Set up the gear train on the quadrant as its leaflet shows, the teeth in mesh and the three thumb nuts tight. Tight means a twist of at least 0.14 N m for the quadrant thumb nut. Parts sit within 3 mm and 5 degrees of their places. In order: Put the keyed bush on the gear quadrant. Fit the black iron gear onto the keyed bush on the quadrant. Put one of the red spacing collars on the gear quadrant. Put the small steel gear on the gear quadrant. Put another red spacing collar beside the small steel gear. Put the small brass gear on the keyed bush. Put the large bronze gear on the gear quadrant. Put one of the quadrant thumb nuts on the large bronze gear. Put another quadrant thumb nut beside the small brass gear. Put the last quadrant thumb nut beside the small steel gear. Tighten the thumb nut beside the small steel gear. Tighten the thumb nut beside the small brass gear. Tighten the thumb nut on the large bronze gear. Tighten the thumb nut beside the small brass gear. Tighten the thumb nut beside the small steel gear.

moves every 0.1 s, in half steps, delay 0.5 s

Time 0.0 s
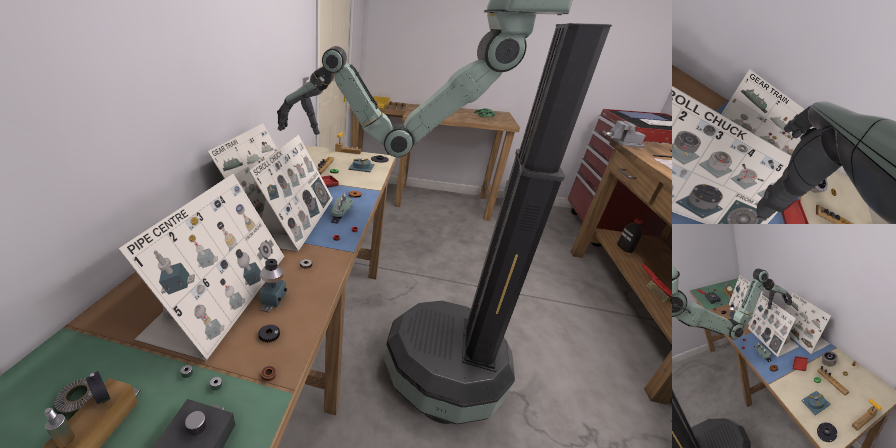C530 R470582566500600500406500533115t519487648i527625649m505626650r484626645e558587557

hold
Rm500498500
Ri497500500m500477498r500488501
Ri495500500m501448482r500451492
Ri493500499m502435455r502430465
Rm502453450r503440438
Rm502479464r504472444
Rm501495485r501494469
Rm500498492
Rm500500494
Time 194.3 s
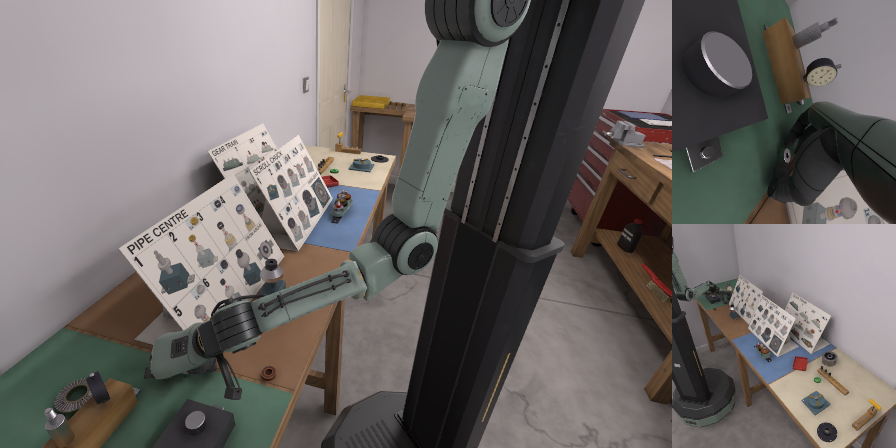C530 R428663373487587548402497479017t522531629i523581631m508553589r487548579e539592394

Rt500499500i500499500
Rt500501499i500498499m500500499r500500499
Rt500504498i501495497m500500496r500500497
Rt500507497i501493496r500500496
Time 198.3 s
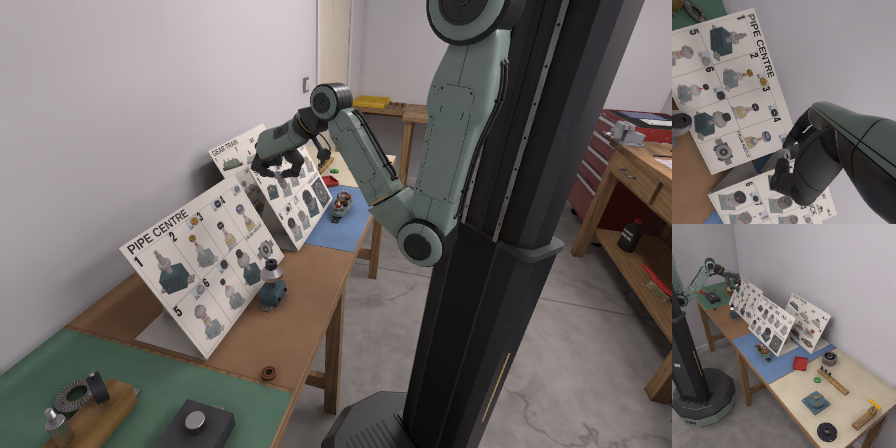C530 R468586464495587549400496496007t523537628i524572630m508554575r487552568e551593402

R550526613501508498500
R550532613503508500500
R548540609503506500500
R548548606501506498500
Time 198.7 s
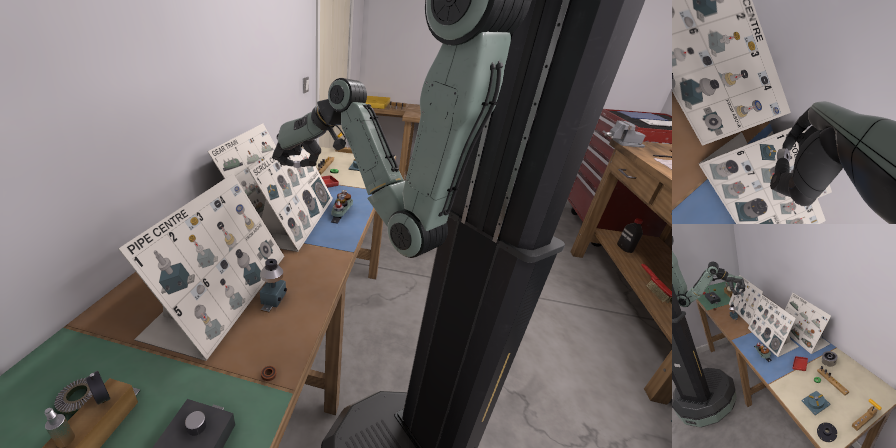C530 R480587490498587549400497501007t523537628i524572630m508554575r487552568e546592413

R544558601501506498500
R543566597503506500500
R539576588502506501500
R534586579503506500500
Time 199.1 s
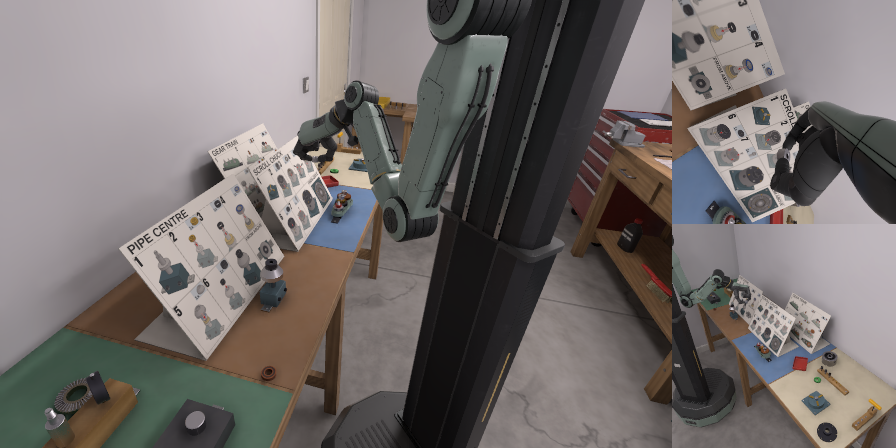C530 R491594515500587550400497506007t523537628i524572630m508554575r487552568e546590424

R527596566503506500500
R522606552
R515604535
R506592518501502498500
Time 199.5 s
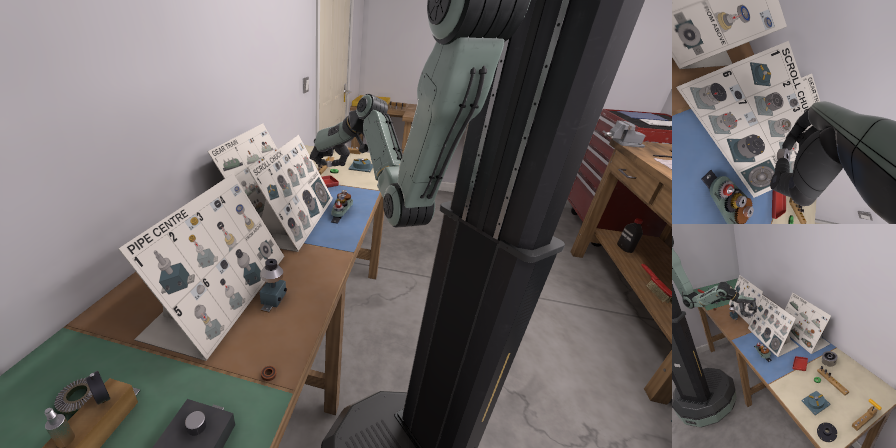C530 R501607537503587549401497510007t523537628i524572630m508554575r487552568e547587434

R501570506
R498546499
R497526497
R498512499
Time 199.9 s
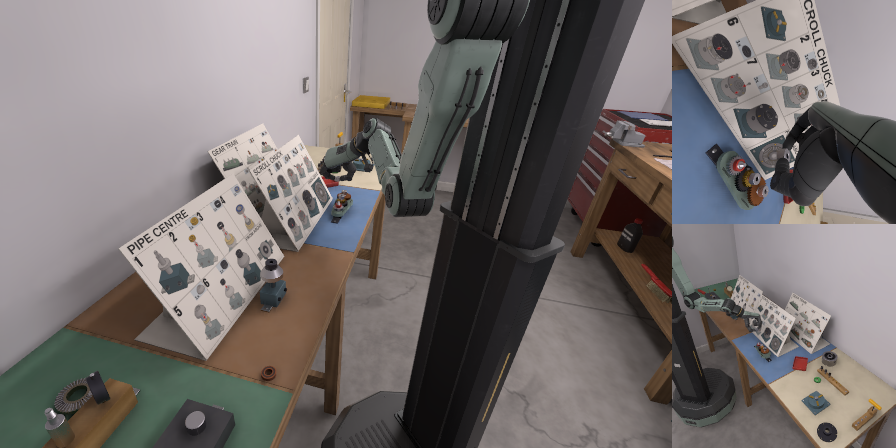C530 R507626550504587549401497513007t523537628i524572630m508554575r487552568e548586438

hold
hold
R498500499
hold
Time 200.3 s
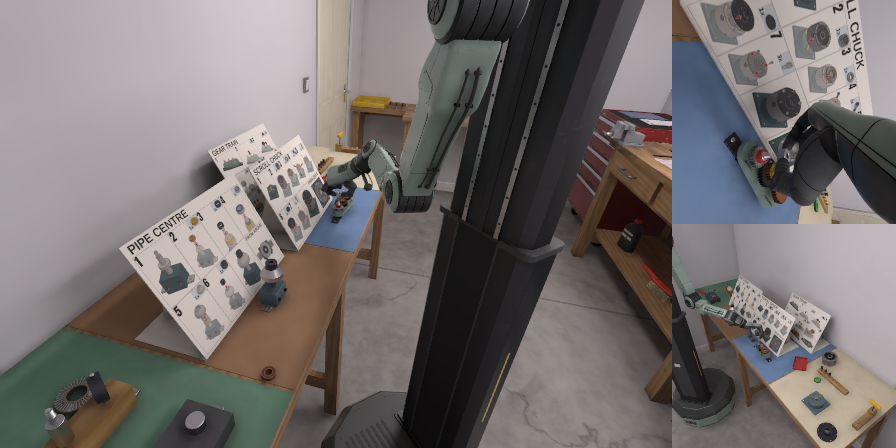C530 R508643553505587549401497514007t523537628i524572630m508554575r487552568e548585440

hold
hold
R501502498503500500500
R501504498505500497500
R501506498
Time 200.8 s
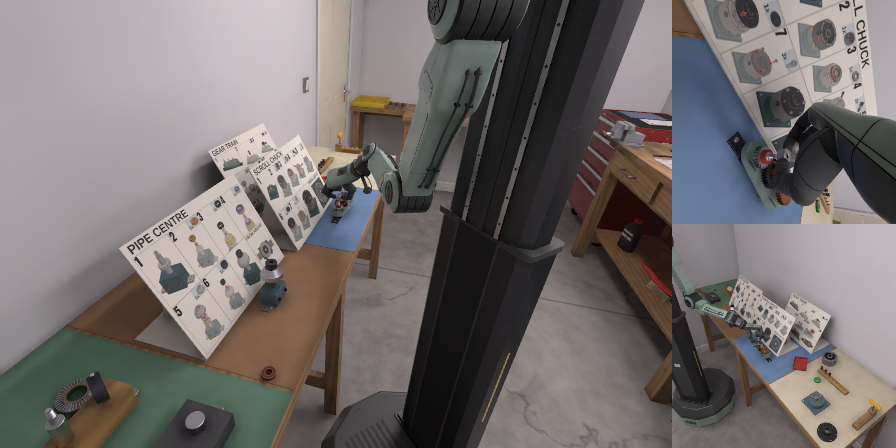C530 R508644553505587550401497514007t523537628i524572630m508554575r487552568e548585440

R501508498503500500500
R501510498
R500508500
R500504500
R498504499
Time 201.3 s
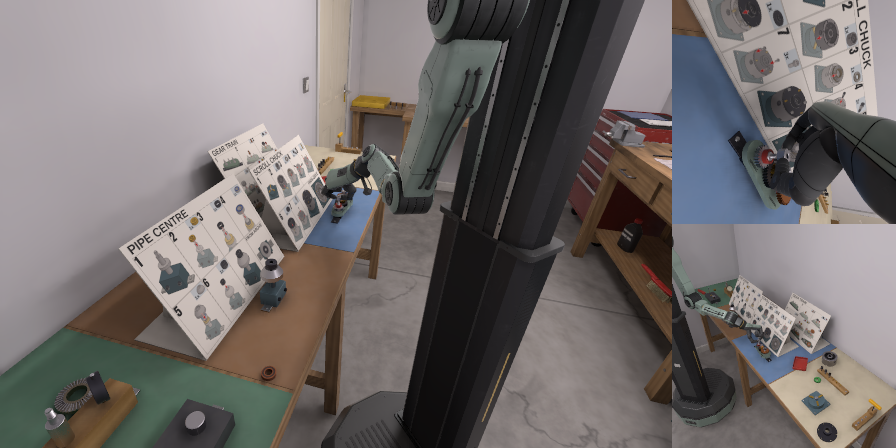C530 R508644553506585552401498514007t523537628i524572630m508554575r487552568e548585439

hold
R500506500
R500506500
R500506500
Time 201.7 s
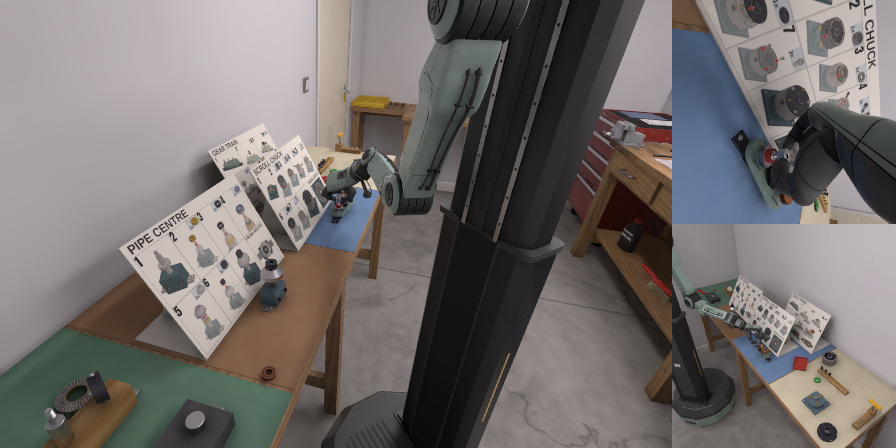C530 R508646553506585552401498514007t523537628i524572630m508554575r487552568e548586439

hold
R501502498
hold
hold
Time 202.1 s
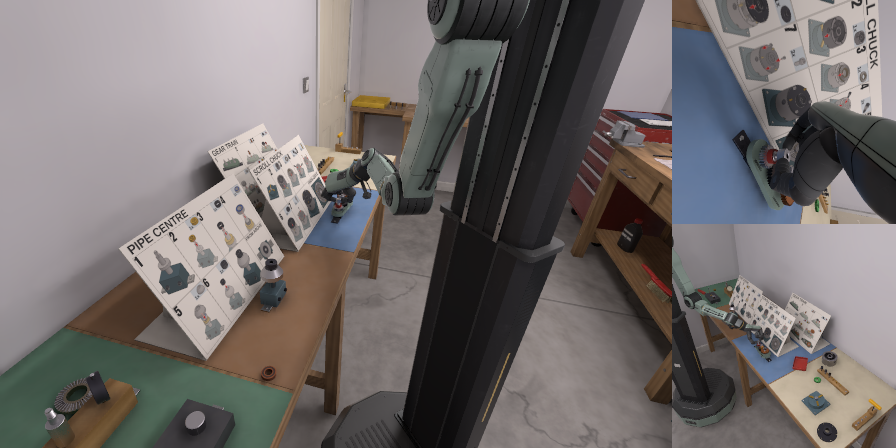C530 R508647553506585552401498514007t523537628i524572630m508554575r487552568e548585439

Rt500505498i501495498
Rt500501499i500498499
Rt500499500i500501500
hold
Rt500498500i500501500
hold
Rt500496501i499503500
Rt500494501i499509500m500499505r500498504
Rt500496500m500498508r500499506
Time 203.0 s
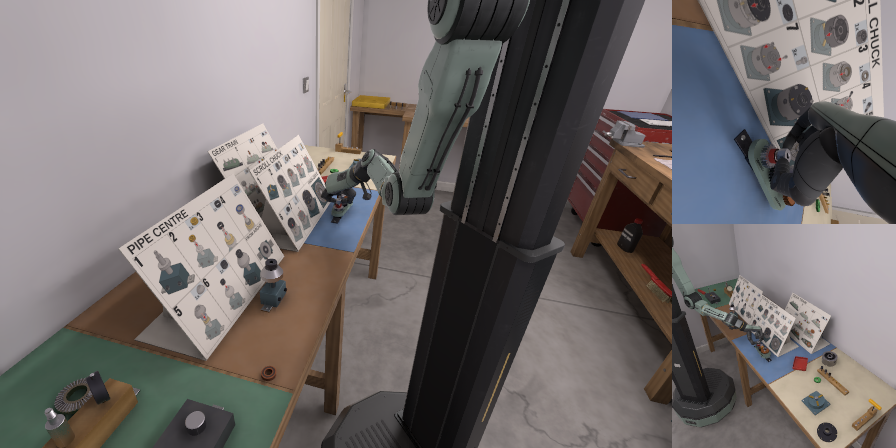C530 R508648553506585552401498514009t522536628i524573631m508554575r487552568e548585439

Ri499505500m500499510r500499506
Ri500501500m500500507r500499506
Rm500501506r500498505
Rr500498505
hold
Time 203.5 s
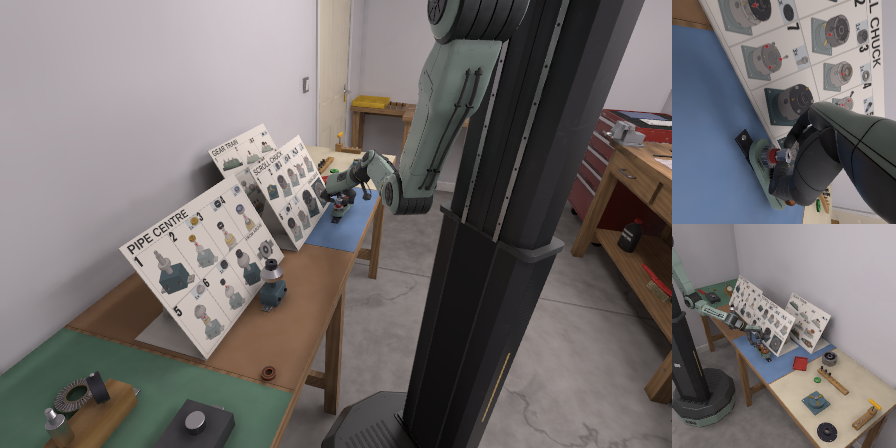C530 R508648553506585552401498514018t522530629i523581631m508552580r487551571e548586439

R500496500
R500484500
R501470498
R505446497
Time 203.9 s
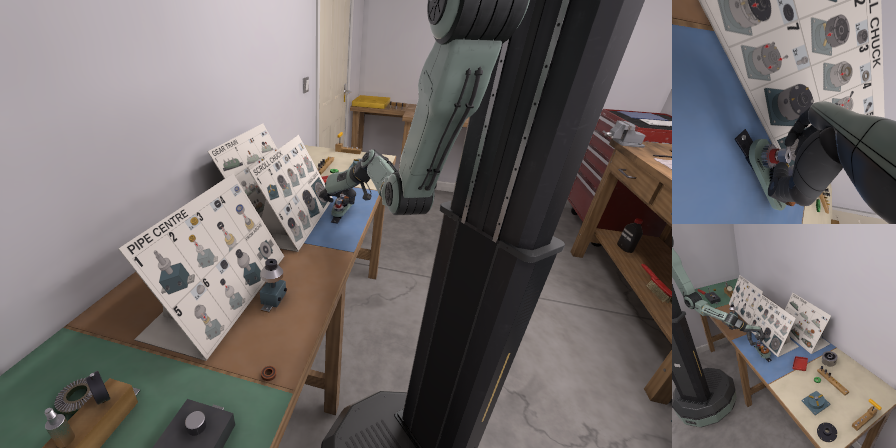C530 R508648553506585552401498514019t522530629i523583631m508553589r487549578e548585439

R512430494
R526436490
R534456487
R526484490
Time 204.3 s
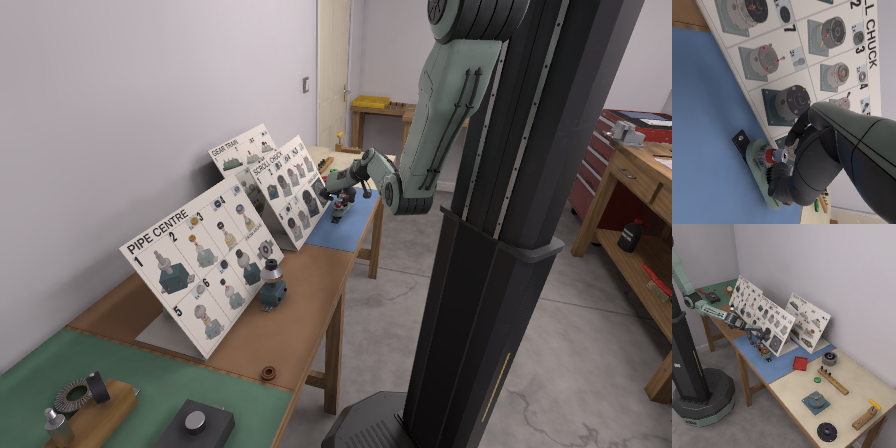C530 R508644553506585553401498514019t522530629i523583631m508553589r487548579e548586438

R517506495
R507510498
R500504500
hold
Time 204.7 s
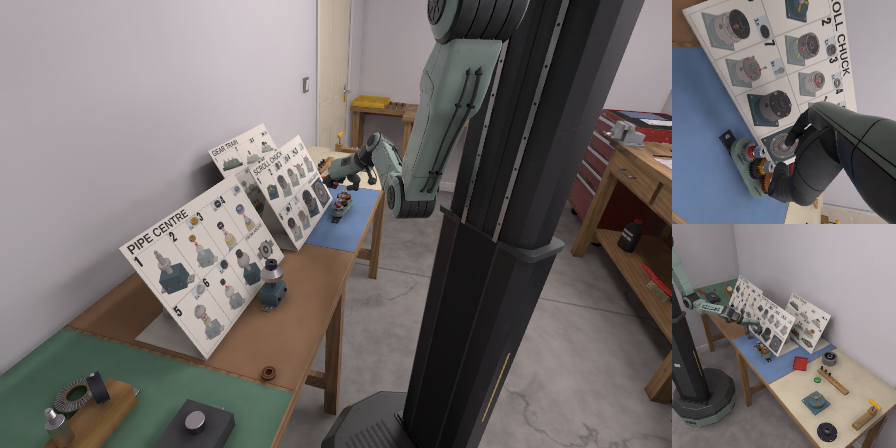C530 R513631551506585553401498514019t522530629i523583631m508553589r487548579e550587436

hold
hold
R498500499
B500500499
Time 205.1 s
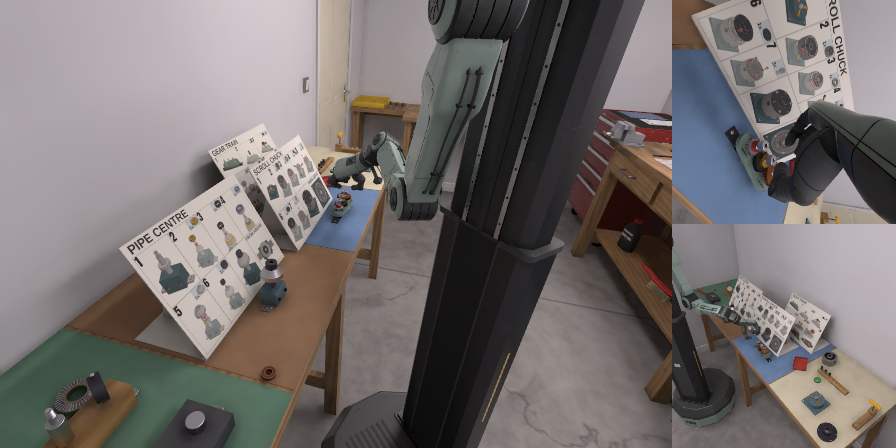C530 R515632550506585552401498514019t522530629i523583631m508553589r487548579e550587435

B500500498
B500500497
R498500499500498500500 B500500496
R496500499 B500500495
R493498496 B500500495
R491500495500498500500 B500500494
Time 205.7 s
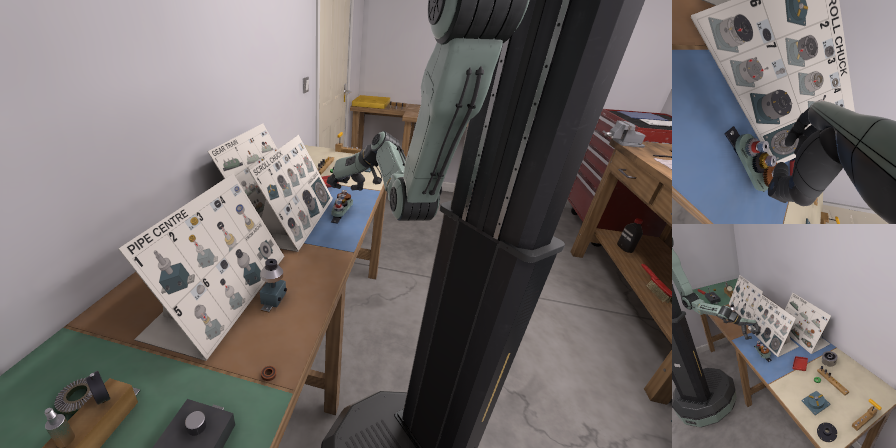C530 R515632550506585552401498514019t522530629i523583631m508553589r487548579e550587435

R491500495 B500500493
R490500497500498500500 B500500493
R488500496500498500500 B500500493
R487500494500496500500 B500500491
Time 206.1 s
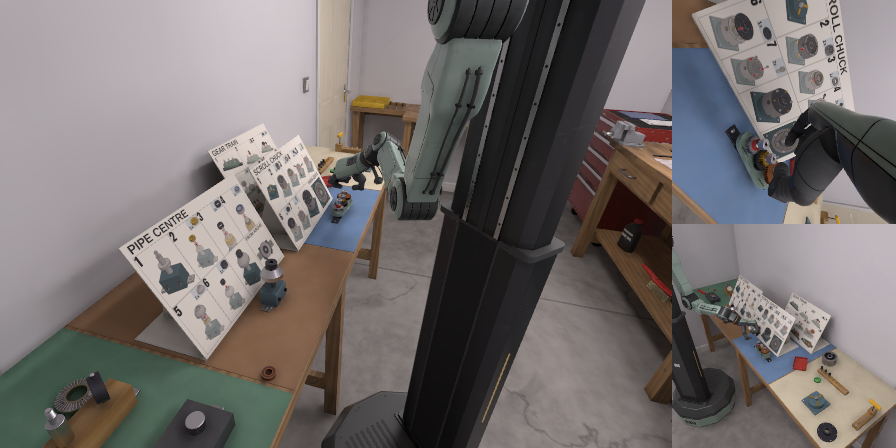C530 R516632551506585552401498515019t522530629i523583631m508553589r487548579e550587435

R485498493 B500500490
R484498495500498500500 B500500490
R482500493500496500500 B500500490
R481500492500496500500 B500500489
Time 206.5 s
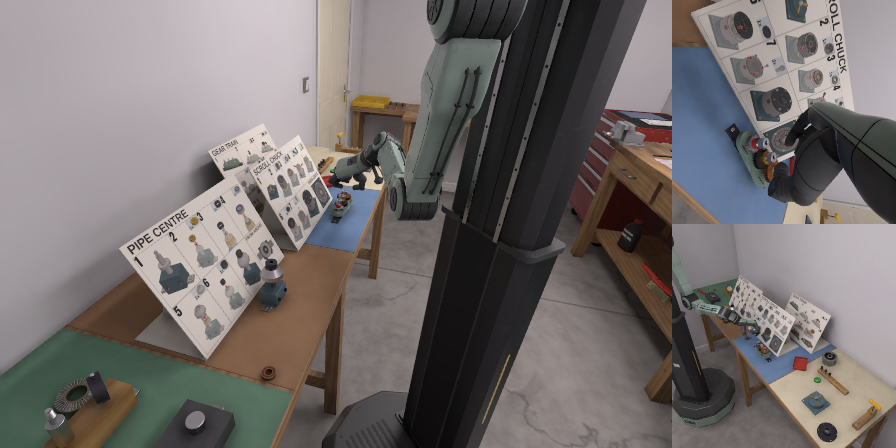C530 R516632551506585552401498515019t522530629i523583631m508553589r487548579e550587435

R481500492500496500500 B500500488
R479500491500494500500 B500500488
R478500489500494500500 B500500487
R476500491500496500500 B500500486
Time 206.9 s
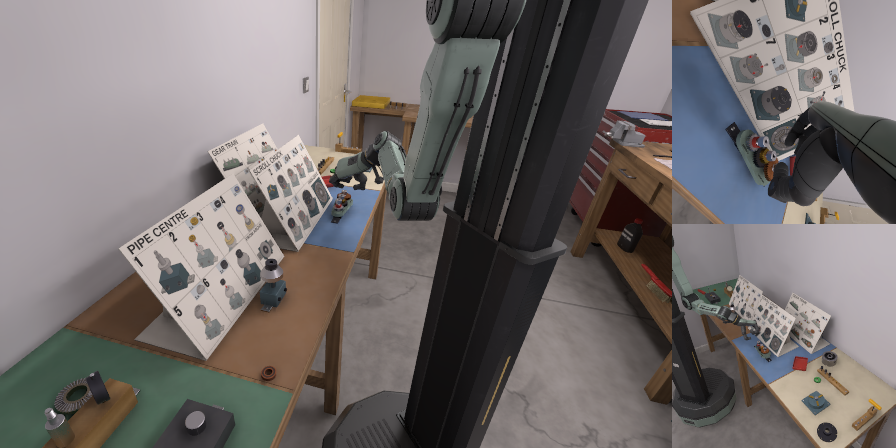C530 R517632551507585552401498516019t522530629i523583631m508553589r487548579e550587435

R476500491499496502500 B500500485
R475500490499494502500 B500500485
R473500489500494500500 B500500485
R472500487500494500500 B500500484
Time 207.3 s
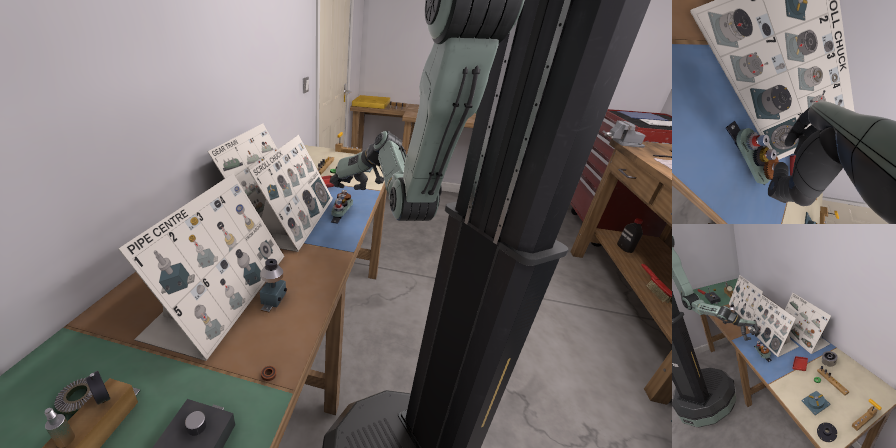C530 R518632551507585552401499516019t522530629i523583631m508553589r487548579e550588435

R469500488500494500500 B500500483
R469500488500494500500 B500500483
R469500488500492500500 B500500482
R467500486500492500500 B500500481
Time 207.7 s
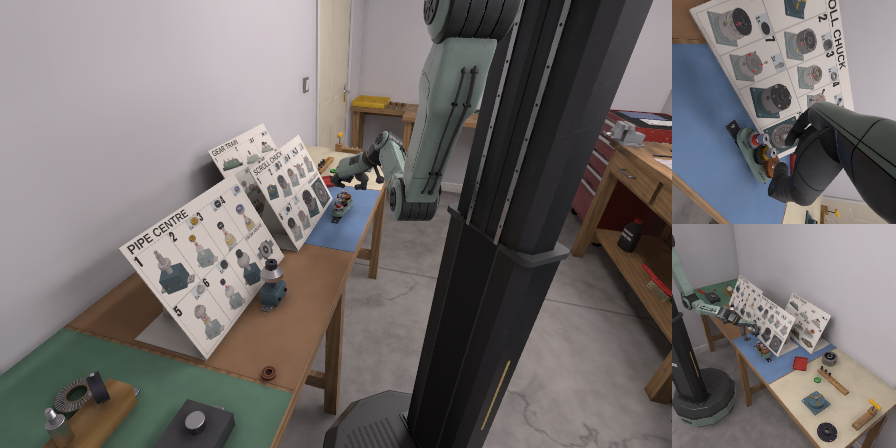C530 R518632552507585552401498516019t522530629i523583631m508553589r487548579e550588436

R467500486500492500500 B500500481
R465500487500492500500 B500500481
R465500487499492502500 B500500480
R463500485499492502500 B500500480
